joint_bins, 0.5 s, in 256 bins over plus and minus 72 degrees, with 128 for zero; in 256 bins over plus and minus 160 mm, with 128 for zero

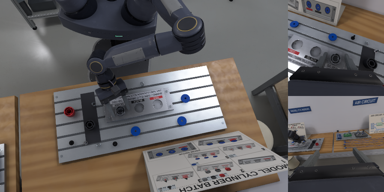R joints 91 1 -4 108 63 97 47, 237 -498 274, 91 30 -30, 31 -95 -2, 110. L joints 15 65 54 104 68 -87 117, 547 116 48, 52 35 -78, 55 -83 0, 56. Torso joints 535. Base. Camera 759 202 876, -32 1 -95, -10 99 4

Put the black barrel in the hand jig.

128 128 128 128 128 128 128 255 113 136 127 111 120 133 112 129 128 128 128 128
